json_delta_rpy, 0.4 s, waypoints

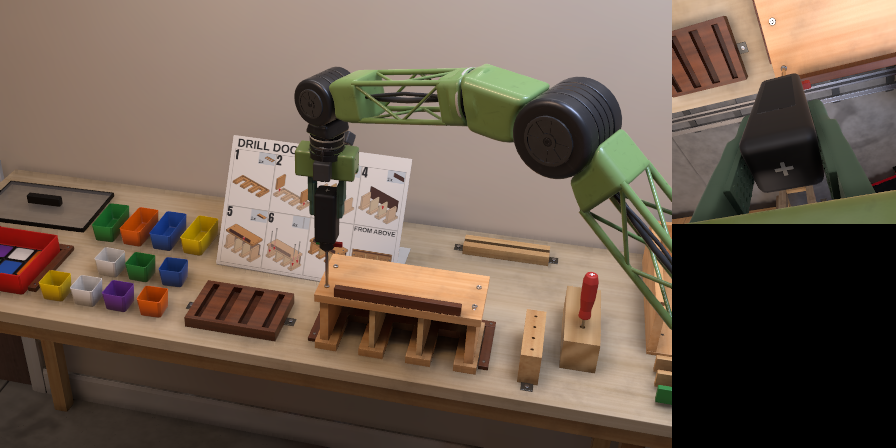R 999 269 305, -1 1 -100, -75 -66 0, 41. Base. Camera -250 1138 1224, 69 -49 -53, -58 -82 1

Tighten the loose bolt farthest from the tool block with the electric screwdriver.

{"arm": {"position": {"x": 1.2, "y": 0.3, "z": 0.0}, "rotation": {"roll": 0.0, "pitch": -0.1, "yaw": 0.8}, "grip": 0.30}}
